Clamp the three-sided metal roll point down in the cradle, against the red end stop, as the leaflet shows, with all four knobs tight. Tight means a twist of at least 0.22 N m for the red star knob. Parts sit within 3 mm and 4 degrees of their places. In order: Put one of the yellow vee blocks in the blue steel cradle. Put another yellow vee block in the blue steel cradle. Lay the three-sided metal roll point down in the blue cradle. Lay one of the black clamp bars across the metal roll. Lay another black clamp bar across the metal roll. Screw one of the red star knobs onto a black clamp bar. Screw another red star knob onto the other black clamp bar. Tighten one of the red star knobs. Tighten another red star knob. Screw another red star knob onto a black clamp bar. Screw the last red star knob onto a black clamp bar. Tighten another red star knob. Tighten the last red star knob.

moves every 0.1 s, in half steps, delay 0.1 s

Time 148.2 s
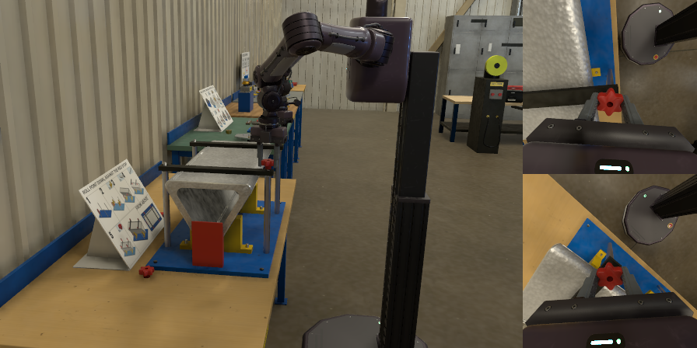C516 R521604744500600500554500416042e555503801 L508604645500600501592500461042e528499582

R504498495500614500500 L496498495500606500500e495506506
R504498495500612500500 L496498495500606500500
R504498495500612500500e499508502 L497498498500606500500
R504498495500612500500 L497498498500606500500
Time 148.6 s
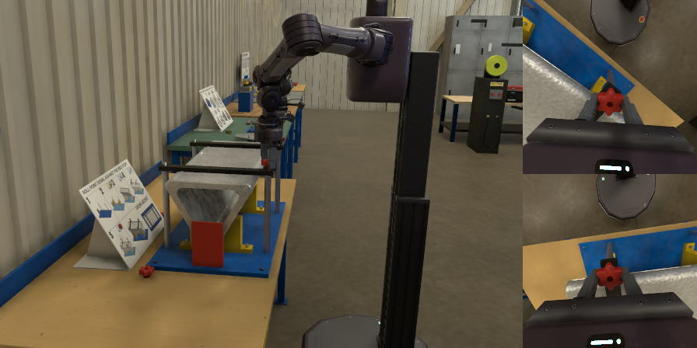C516 R521604744500600500472500404042e556507802 L508604645501600501536500407042e528500582

R504498495500612500500 L497498498500606500500e494502508
R504498495498612499500 L497498498500606500500
R504498495498612499500 L498498499500606500500
R504498495500612500500e498508499 L498498499500606500500e494504508
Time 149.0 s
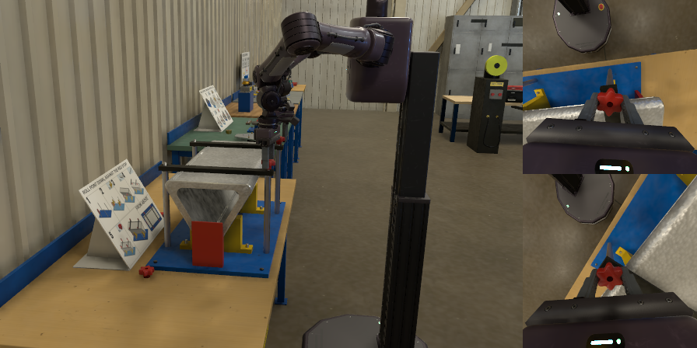C516 R520604744500600500410500457042e557510802 L508604645501600500457500410042e527499583

R504498495500612500500e495500496 L498498499500606500500
R504498495498612499500e495494496 L500498500500606500500
R504498495500612500500 L500498500500606500500e496506505
R504498495500612500500e497506498 L500498500500606500500
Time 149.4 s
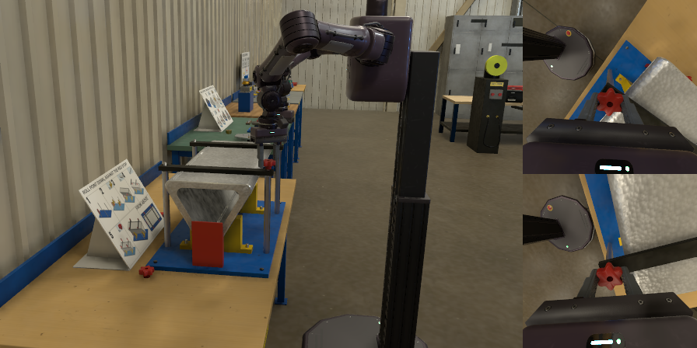C516 R520604744500600500408500540042e557510802 L508604645501600499405500468042e526497584

R504498495499614502500e500504500 L502498501500606500500
R504498495499612502500e494490495 L502498501500606500500
R504498495500604500517 L503500500500600500517
R504498495500566500500 L503498500500562500500
